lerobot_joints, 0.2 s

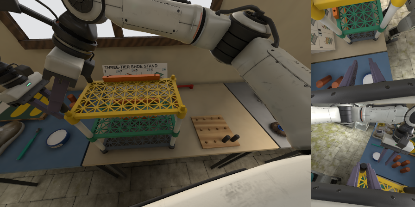R joints 103 7 -81 86 112 -62 -14, 406 193 375, -5 64 -76, 100 7 0, 21. L joints 72 46 -53 74 86 -106 -76, 529 303 219, -5 -26 -97, -98 20 0, 38. Torso joints 394. Base. Head -15 47. Camera 147 -21 582, 66 -18 -73, -26 -97 0
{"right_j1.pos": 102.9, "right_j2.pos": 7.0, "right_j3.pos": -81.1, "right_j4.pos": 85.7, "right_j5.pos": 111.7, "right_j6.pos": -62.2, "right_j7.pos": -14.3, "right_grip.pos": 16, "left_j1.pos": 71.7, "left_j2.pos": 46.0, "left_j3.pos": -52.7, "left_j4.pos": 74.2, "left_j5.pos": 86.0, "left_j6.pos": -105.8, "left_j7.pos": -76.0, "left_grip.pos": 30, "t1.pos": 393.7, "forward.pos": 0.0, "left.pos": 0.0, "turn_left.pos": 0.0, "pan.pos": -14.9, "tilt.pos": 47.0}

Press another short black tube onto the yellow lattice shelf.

{"right_j1.pos": 102.9, "right_j2.pos": 7.1, "right_j3.pos": -81.2, "right_j4.pos": 85.8, "right_j5.pos": 111.8, "right_j6.pos": -62.1, "right_j7.pos": -14.3, "right_grip.pos": 0, "left_j1.pos": 71.7, "left_j2.pos": 46.0, "left_j3.pos": -52.7, "left_j4.pos": 74.2, "left_j5.pos": 86.0, "left_j6.pos": -105.8, "left_j7.pos": -75.9, "left_grip.pos": 30, "t1.pos": 393.7, "forward.pos": 0.0, "left.pos": 0.0, "turn_left.pos": 0.0, "pan.pos": -14.9, "tilt.pos": 47.0}
